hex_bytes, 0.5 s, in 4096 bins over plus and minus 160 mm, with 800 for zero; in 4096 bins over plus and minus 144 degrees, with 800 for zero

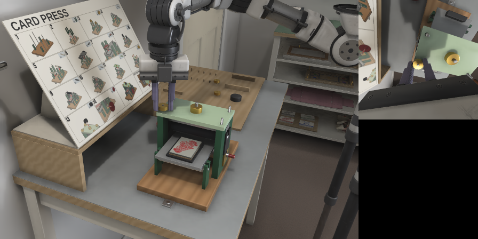R -27 366 733, 0 100 -1, 99 0 11, 25. Base. Camera 550, 2 48 88, 100 -4 0

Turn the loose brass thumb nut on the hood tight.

800802804804804913AF6800800800
